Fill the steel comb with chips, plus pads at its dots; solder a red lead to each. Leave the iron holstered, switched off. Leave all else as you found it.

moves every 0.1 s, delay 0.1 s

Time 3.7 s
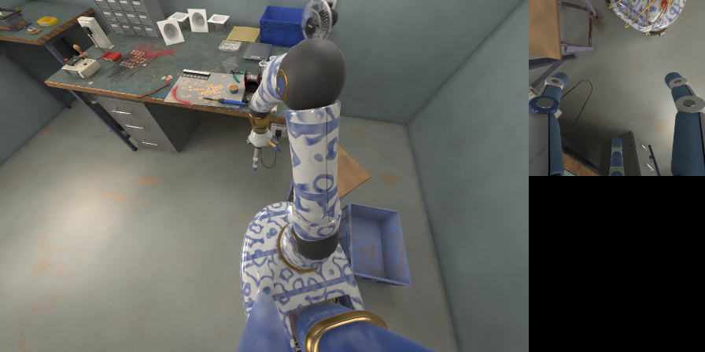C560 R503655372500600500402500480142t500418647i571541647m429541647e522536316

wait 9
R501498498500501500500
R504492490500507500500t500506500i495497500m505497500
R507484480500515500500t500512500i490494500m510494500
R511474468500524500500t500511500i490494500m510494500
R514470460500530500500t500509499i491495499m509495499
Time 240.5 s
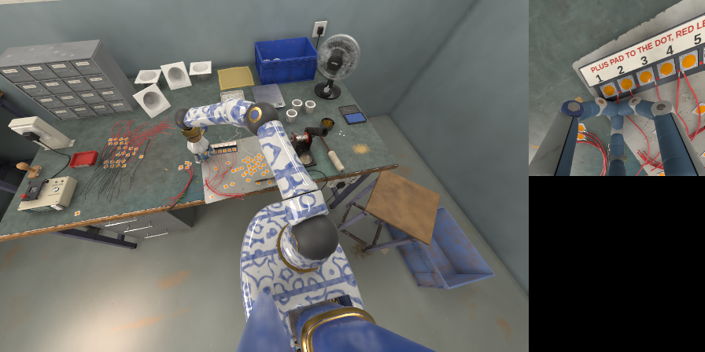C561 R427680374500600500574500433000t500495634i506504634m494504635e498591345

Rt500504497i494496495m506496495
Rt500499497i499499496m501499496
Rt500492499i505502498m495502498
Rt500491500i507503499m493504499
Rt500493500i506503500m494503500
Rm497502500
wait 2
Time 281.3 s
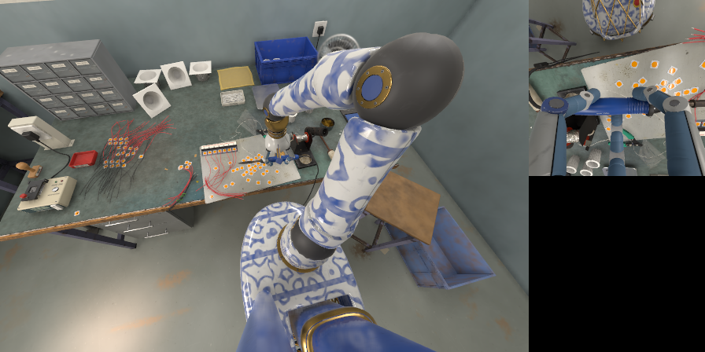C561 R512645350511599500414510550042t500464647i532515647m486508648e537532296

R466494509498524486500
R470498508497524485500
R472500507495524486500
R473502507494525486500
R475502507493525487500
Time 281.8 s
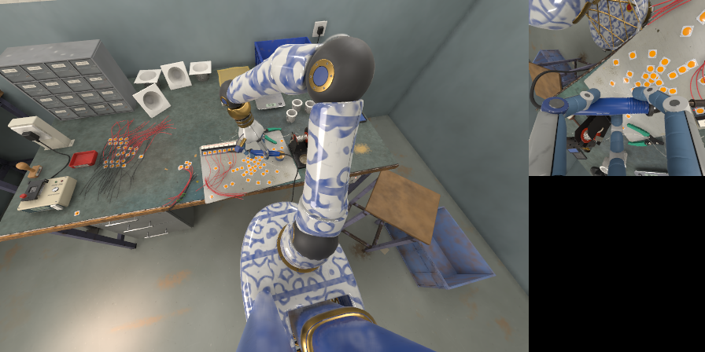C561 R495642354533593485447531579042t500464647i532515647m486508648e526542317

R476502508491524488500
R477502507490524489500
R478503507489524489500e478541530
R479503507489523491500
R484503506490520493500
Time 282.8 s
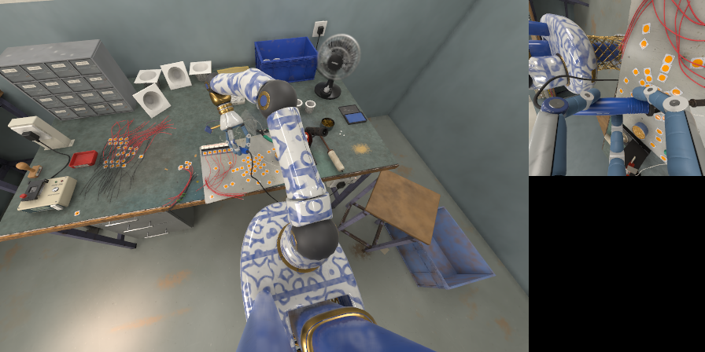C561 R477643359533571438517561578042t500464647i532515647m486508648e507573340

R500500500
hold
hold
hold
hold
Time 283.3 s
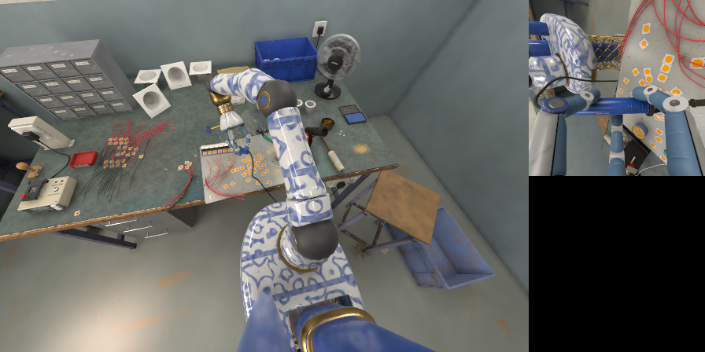C561 R477644359533571438516561578042t500464647i532515647m486508648e507573340

hold
hold
hold
hold
hold
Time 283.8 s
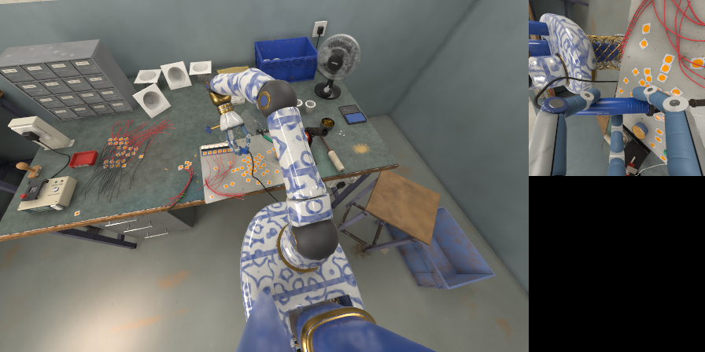C561 R477644359533571438516561578042t500464647i532515647m486508648e507573340

hold
hold
hold
hold
hold
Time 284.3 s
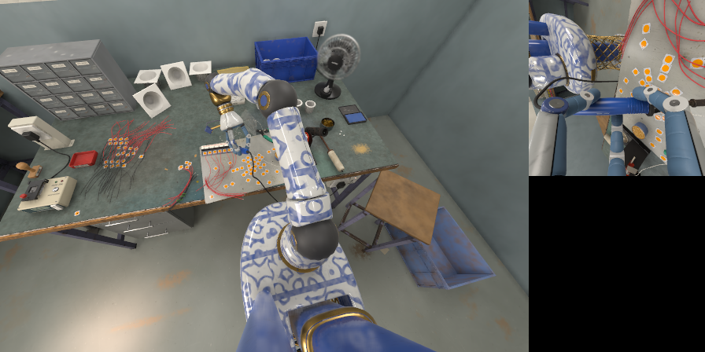C561 R477644359533571438516561578042t500464647i532515647m486508648e507573340

hold
hold
hold
hold
hold
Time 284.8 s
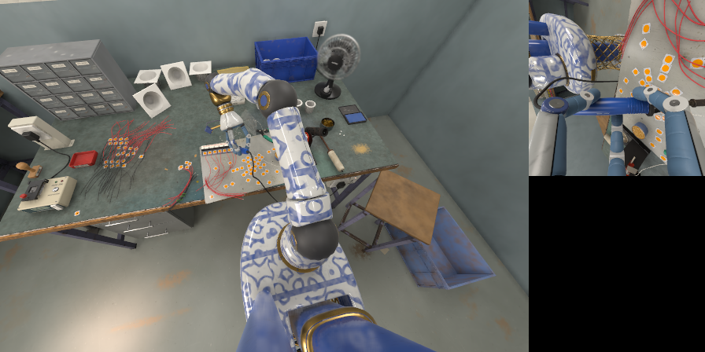C561 R477644359533571438516561578042t500464647i532515647m486508648e507573340

hold
hold
hold
hold
hold
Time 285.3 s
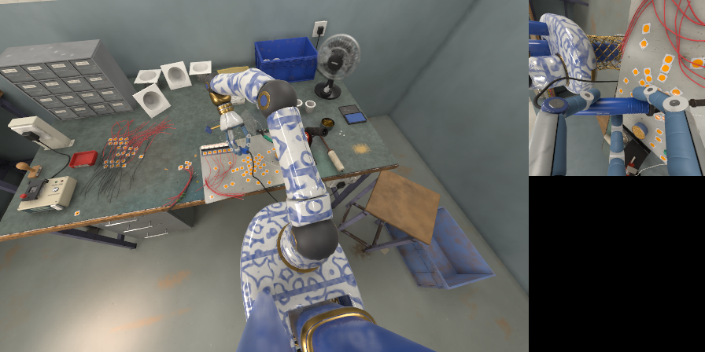C561 R477644359533571438516561578042t500464647i532515647m486508648e507573340

hold
hold
hold
hold
hold
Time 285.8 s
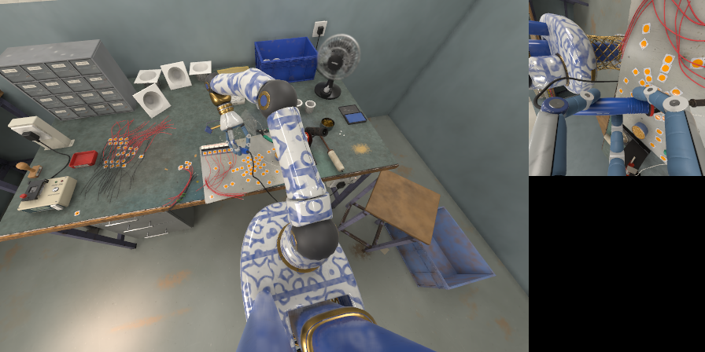C561 R477644359533571438516561578042t500464647i532515647m486508648e507573340

hold
hold
hold
hold
hold
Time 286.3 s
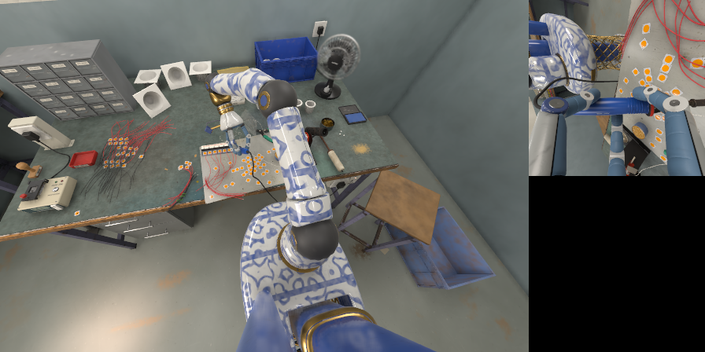C561 R477644359533571438516561578042t500464647i532515647m486508648e507573340

hold
hold
hold
hold
hold
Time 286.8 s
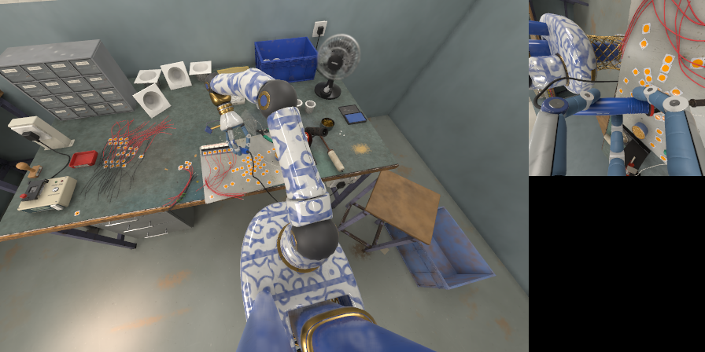C561 R477644359533571438516561578042t500464647i532515647m486508648e507573340

hold
hold
hold
hold
hold
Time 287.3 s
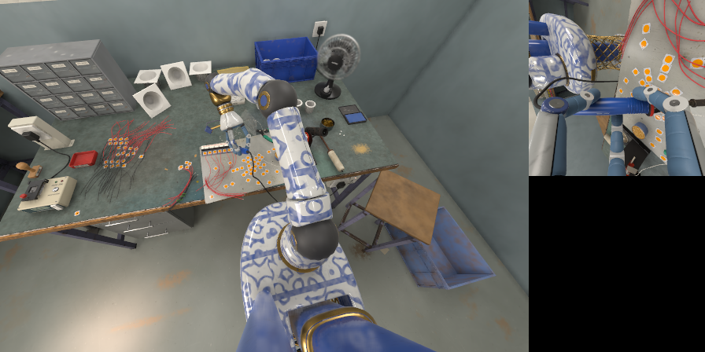C561 R477644359533571438516561578042t500464647i532515647m486508648e507573340

hold
hold
hold
hold
hold
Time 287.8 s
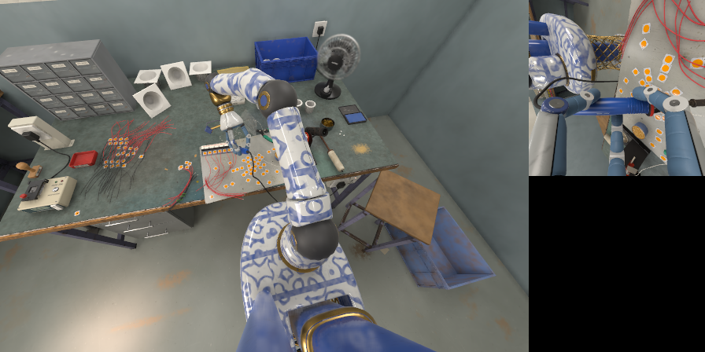C561 R477644359533571438516561578042t500464647i532515647m486508648e507573340

hold
hold
hold
hold
hold
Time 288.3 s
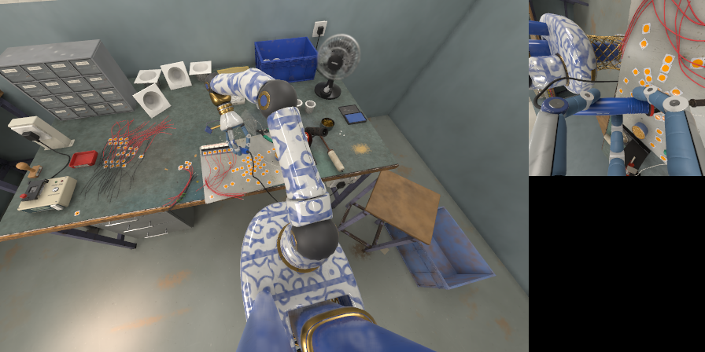C561 R477644359533571438516561578042t500464647i532515647m486508648e507573340

hold
hold
hold
hold
hold
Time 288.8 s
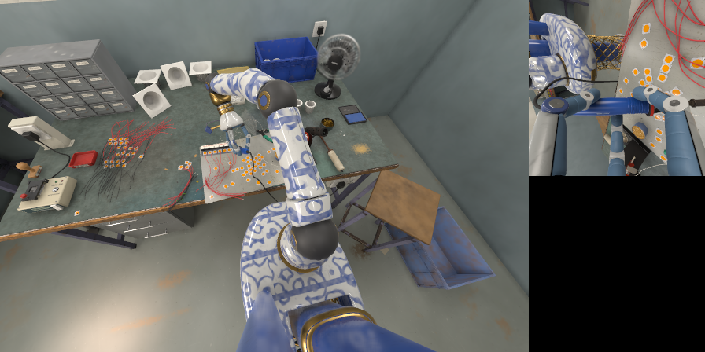C561 R477644359533571438516561578042t500464647i532515647m486508648e507573340

hold
hold
hold
hold
hold
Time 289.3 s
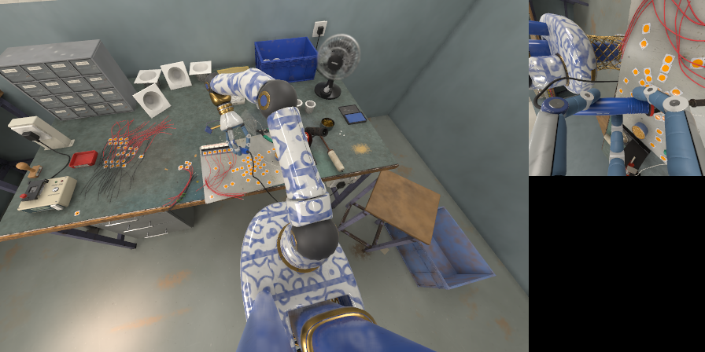C561 R477644359533571438516561578042t500464647i532515647m486508648e507573340

hold
hold
hold
hold
hold
